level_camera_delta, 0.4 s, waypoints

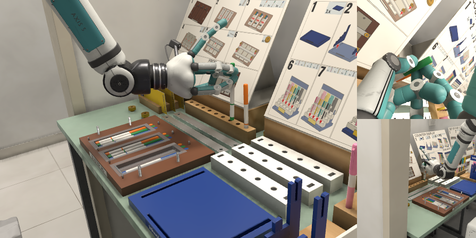R 99 226 774, 99 9 14, 14 -2 -99, 8, tips 0 -11 147, 110 -36 130, 8 11 147, -7 11 147, 20 7 93. Base. Camera 392, -3 39 92, 100 9 0

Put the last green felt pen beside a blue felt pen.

R427499456479496545492t500509495i501500499m497492496r504491495l500500500 B500500500
